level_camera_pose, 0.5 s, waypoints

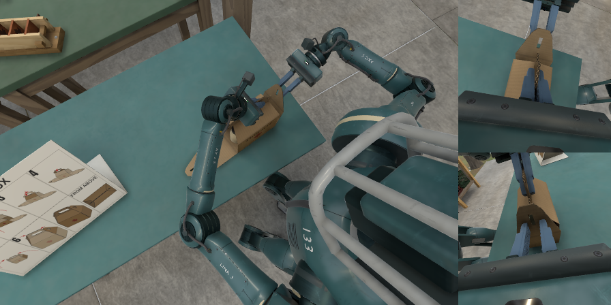R 142 682 393, -72 42 -55, -60 1 80, 19. L 71 663 338, 57 70 43, 60 0 -80, 4. Base. Camera 833, -4 96 26, 100 4 0
R536671348428542445440501580019 L518666334557570543560500420004 B500500500

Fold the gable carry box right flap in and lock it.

R528670343427542446441502580019 L518665334557570543560500420005
